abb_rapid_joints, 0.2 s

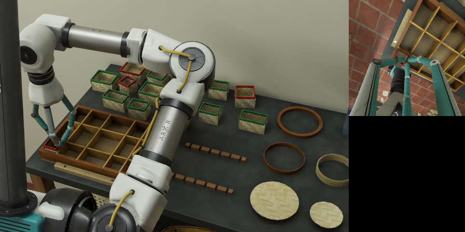R joints 138 14 -83 105 -61 95 11, 403 83 61, -1 0 -100, -11 -99 0, 9, tips 0 -12 199, 9 6 199, -8 6 199. Torso joints 109. Base. Camera -355 -498 920, 71 24 -66, 29 -96 -4
MoveAbsJ [137.7,14.0,-83.2,105.5,-61.1,95.2,10.5], vmax, fine, tool0;
g_MoveTo 8.7;
Set_thumb [0.0,-12.3,199.5];
Set_index [8.6,5.6,199.3];
Set_middle [-7.6,5.9,199.4];
Set_torso [108.8];
Set_base [0.0,0.0,0.0];

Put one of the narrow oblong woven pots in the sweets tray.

MoveAbsJ [139.0,16.0,-83.5,101.9,-60.4,97.6,6.1], vmax, fine, tool0;
g_MoveTo 15.3;
Set_thumb [0.0,-14.9,199.5];
Set_index [11.6,6.8,199.3];
Set_middle [-11.4,7.7,199.5];
Set_torso [105.9];
Set_base [0.0,0.1,0.0];
